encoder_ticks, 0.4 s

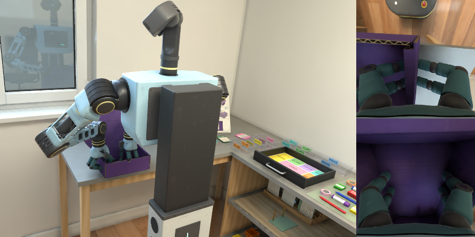R joints 54 17 -88 83 56 -78 -111, 418 -21 803, 0 0 -100, -100 -1 0, 100, tips 19 -57 132, 19 59 131, -19 58 131, -19 -55 132. L joints 32 34 -61 97 49 -81 -35, 403 123 796, -3 -10 -99, -5 99 -10, 3, tips 19 8 105, 19 -11 105, -19 -12 106, -19 7 104. Torso joints 772. Base. Camera -885 557 1542, 79 -52 -32, -52 -85 9
2661,2241,1051,2995,2686,1159,781,100,19,-57,132,19,59,131,-19,58,131,-19,-55,132,2407,2439,1350,3151,2600,1122,1646,3,19,8,105,19,-11,105,-19,-12,106,-19,7,104,772,0,0,2048

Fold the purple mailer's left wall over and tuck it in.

2680,2364,1059,3021,2731,1196,692,100,18,-58,131,19,58,131,-19,58,131,-19,-58,132,2470,2268,1321,2999,2570,1106,1664,0,19,2,102,19,-2,98,-19,1,96,-19,-3,96,771,0,0,2048
